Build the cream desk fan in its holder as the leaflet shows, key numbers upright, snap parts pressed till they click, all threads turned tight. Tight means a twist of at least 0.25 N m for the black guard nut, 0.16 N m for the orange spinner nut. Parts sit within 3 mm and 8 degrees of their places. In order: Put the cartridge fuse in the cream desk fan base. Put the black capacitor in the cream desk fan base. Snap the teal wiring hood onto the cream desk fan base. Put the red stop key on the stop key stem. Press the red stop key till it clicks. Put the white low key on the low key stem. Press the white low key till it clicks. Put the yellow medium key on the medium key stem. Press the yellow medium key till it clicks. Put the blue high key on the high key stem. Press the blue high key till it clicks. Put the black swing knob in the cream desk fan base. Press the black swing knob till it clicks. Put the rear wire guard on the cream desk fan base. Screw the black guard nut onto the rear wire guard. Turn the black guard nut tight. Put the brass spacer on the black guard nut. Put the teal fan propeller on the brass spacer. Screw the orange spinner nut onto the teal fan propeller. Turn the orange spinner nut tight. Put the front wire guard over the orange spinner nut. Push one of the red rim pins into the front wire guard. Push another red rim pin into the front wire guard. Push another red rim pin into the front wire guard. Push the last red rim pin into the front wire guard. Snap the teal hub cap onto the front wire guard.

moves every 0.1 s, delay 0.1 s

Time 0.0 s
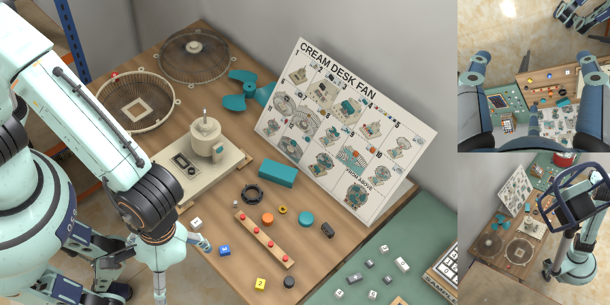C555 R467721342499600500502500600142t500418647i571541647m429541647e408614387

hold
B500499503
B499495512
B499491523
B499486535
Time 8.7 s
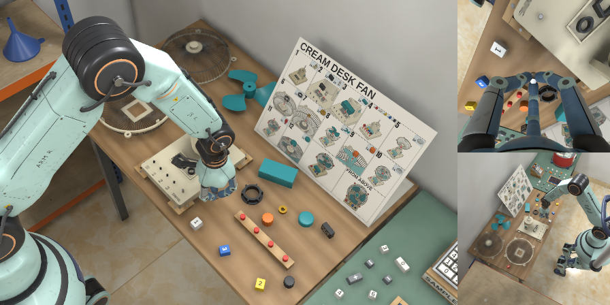C555 R485777416500600500561500579007t500488646i510505646m490505646e448641393

R468488534500494501500
R476491540500494501500
R483496539500495501500
R489502528500496501500
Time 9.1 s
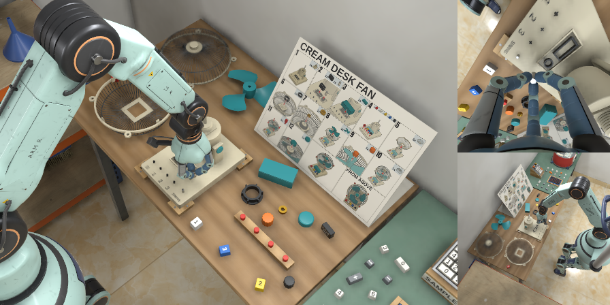C555 R472773431501600500553500585007t500488646i510505646m490505646e438636399

R495506514
R499507504
R500506500501500500500
R500503500
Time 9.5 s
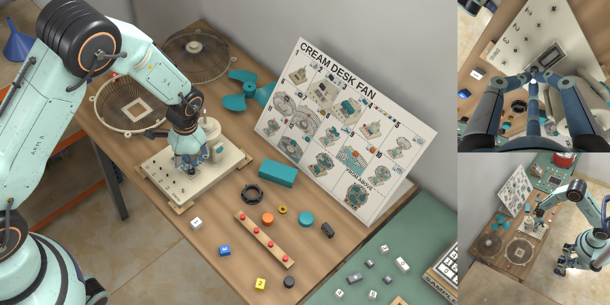C555 R470775436500600500551500586007t500488646i510505646m490505646e437639403

hold
hold
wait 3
R501501501
R501503501499500500500
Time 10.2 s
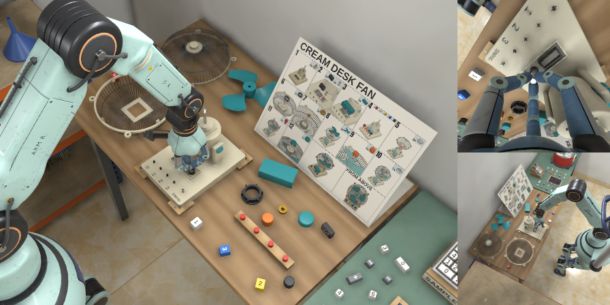C555 R470775436500600500551500586007t500488646i510505646m490505646e437639403

R501504501498500500500
R501505501498500500500t500508496i491495495m509495495
R501505501
R500505500
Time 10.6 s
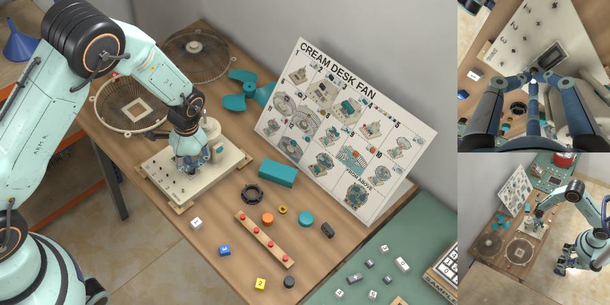C555 R471777437500600498551502586007t500488646i510505646m490505646e438641405

R500505500
R500505500
R500504500
R500503500
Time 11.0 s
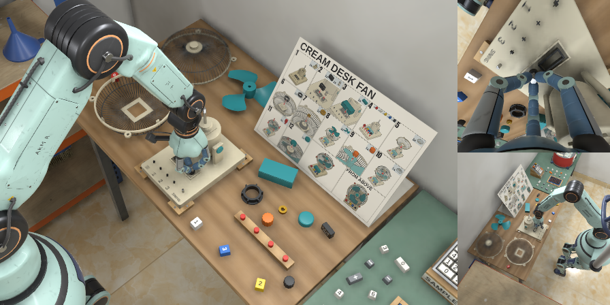C555 R471779437500600498551502586007t500488646i510505646m490505646e439642406

R500502500
R500502500
hold
hold
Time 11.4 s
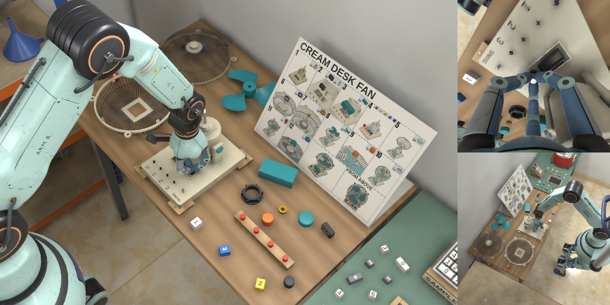C555 R471780437500600498551502586007t500488646i510505646m490505646e439643406

hold
Rt500504498i495497498m505497498
R500499500t500501500i499500500m501500500
Rt500498500i502501500m498501500
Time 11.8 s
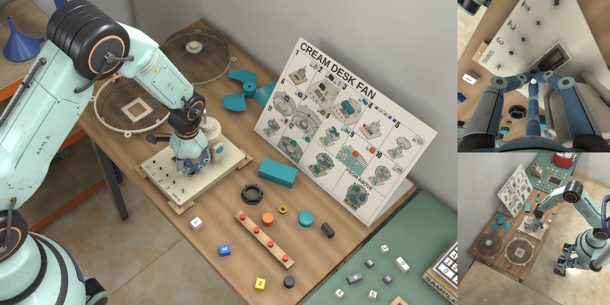C555 R471780437500600498551502586008t500488646i510506646m490506646e439643406

R500497500t500496500i503502500m497502500
R500487500t500490499i508505499m492505499
R501476499500502501500t500492500i508505500m492505500
R507467493500504501500
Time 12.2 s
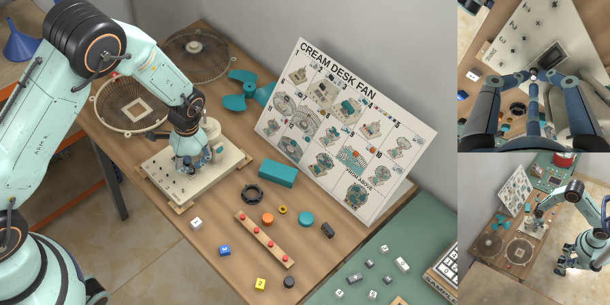C555 R471776437500600498552502586021t500481646i515509646m485509646e438641405

R517464486500505500500
R528473477500506500500
R537487470500507500500
R541499467500507500500
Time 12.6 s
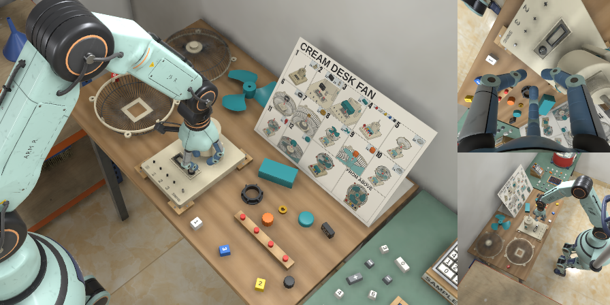C555 R480763429500600499559501581029t500478646i520511646m480511646e436634396

R542506466500507500500
R544509467500507500500
R545510469500506499500
R546510472500506499500
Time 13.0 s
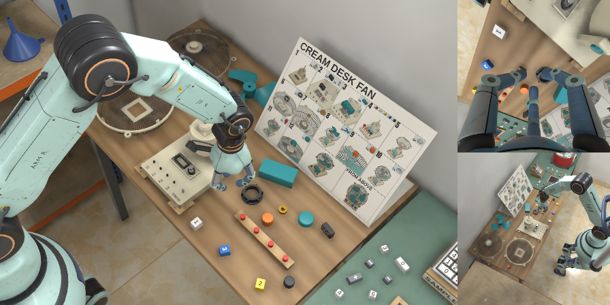C555 R499766415499600499567501574029t500478646i520511646m480511646e446637390

R548510475500507499500
R549510478500507499500
R551510481500507499500
R552511485500507499500
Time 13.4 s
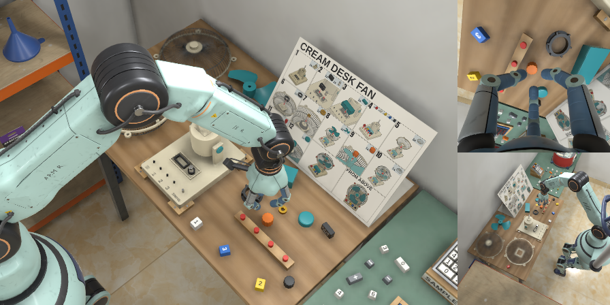C555 R520770404499600500574501567029t500478646i520511646m480511646e458647385

R552511487500507499500
R551510489500506499500
R551510490500506499500
R548512492500506499500
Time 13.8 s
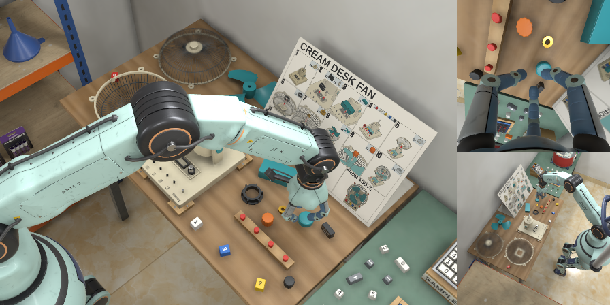C555 R543775399499600500580501560029t500478646i520511646m480511646e469664381

R541512493500506499500
R527511496500504499500
R513508498500502499500
R505505500
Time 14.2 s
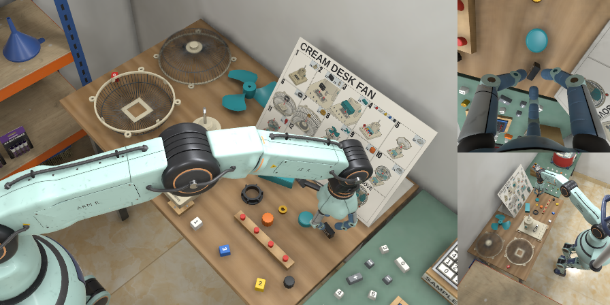C555 R557779396499600500584501554029t500478646i520511646m480511646e477687378

R503503500
R502502500
hold
hold
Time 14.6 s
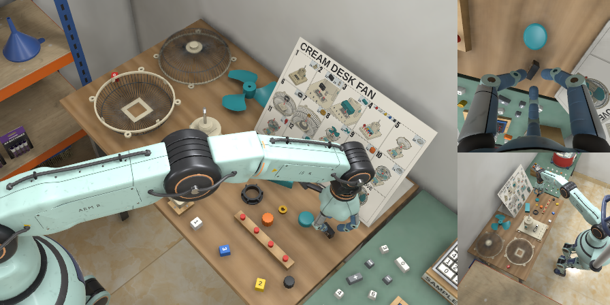C555 R558781396499600500585501553029t500478646i520511646m480511646e478691378

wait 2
R500504501
R500509501501500499500
R500513500
R500512500
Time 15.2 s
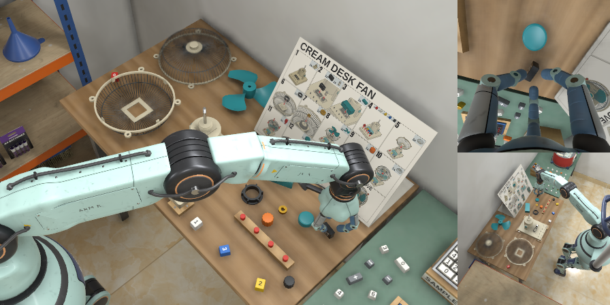C555 R558783396500600500585500553029t500478646i520511646m480511646e478692378

R500510500
R500506500
hold
R500501500
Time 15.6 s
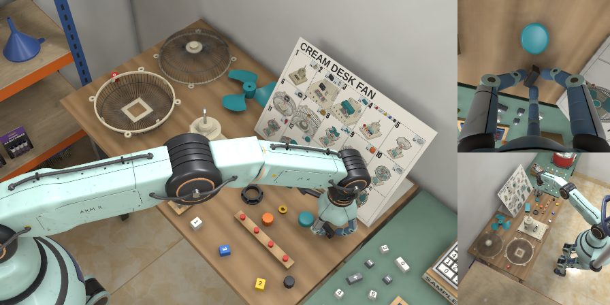C555 R558787396500600501585500553029t500478646i520511646m480511646e479694378

hold
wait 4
Rt500504500i496498500m504498500
hold
Rt500504500i496498500m504498500
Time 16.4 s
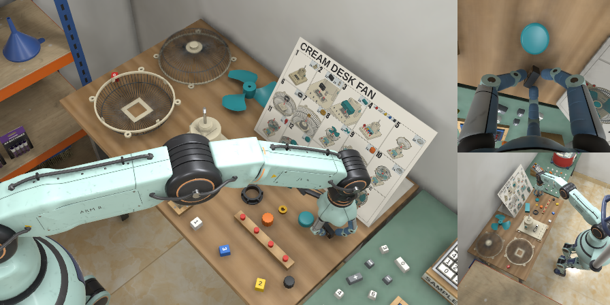C555 R558787396500600501585500553026t500480646i518511647m482511647e479694378

Rt500504500i496497500m504497500
Rt500499500i496497500m504497500
Ri495497500m500499500
Ri495497500
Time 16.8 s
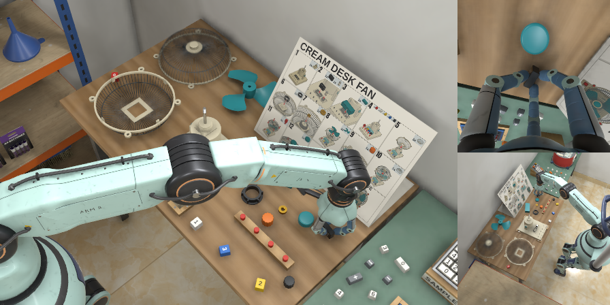C555 R558787396500600501585500553020t500481647i515509647m485509647e479694378

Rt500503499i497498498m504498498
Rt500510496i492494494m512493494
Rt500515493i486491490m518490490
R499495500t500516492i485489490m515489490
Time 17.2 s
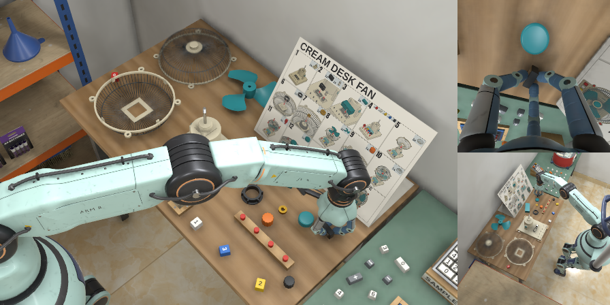C555 R558787396500600501585500553014t500481646i510507646m489508645e479694378

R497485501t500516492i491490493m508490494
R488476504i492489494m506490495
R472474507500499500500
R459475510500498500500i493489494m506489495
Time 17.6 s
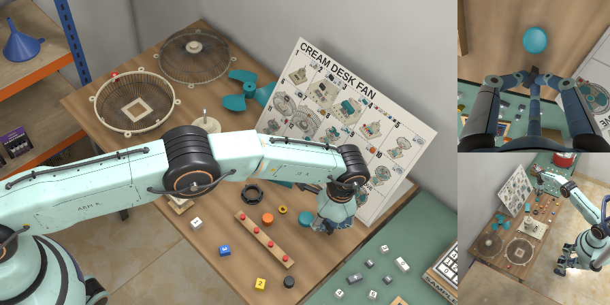C555 R556782397500600501585499553008t500482646i506506644m494507643e477686379

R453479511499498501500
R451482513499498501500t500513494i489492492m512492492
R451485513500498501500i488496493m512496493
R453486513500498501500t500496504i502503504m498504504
